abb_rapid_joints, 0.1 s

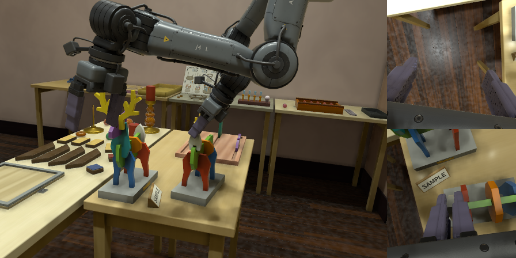R joints 33 7 -106 93 5 -90 -72, 275 74 198, 53 -7 -85, -14 -99 0, 10. L joints 1 4 11 105 58 -97 92, 424 400 284, 22 1 -98, -33 -94 -8, 94. Torso joints 737. Base. Camera 77 986 452, 21 -94 -25, -97 -23 6
T_ROB_R: MoveAbsJ [32.8,6.9,-106.3,93.4,5.2,-90.5,-72.2], vmax, fine, tool0;
T_ROB_R: g_MoveTo 10.4;
T_ROB_L: MoveAbsJ [0.8,3.9,11.1,104.7,58.0,-96.7,92.4], vmax, fine, tool0;
T_ROB_L: g_MoveTo 94.0;
Set_torso [737.0];
Set_base [0.0,0.0,0.0];

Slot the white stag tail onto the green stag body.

T_ROB_R: MoveAbsJ [32.6,7.0,-106.3,92.9,5.1,-89.9,-72.1], vmax, fine, tool0;
T_ROB_R: g_MoveTo 0.0;
T_ROB_L: MoveAbsJ [0.8,4.0,11.1,104.8,58.0,-96.7,92.5], vmax, fine, tool0;
Set_base [0.1,0.1,0.0];
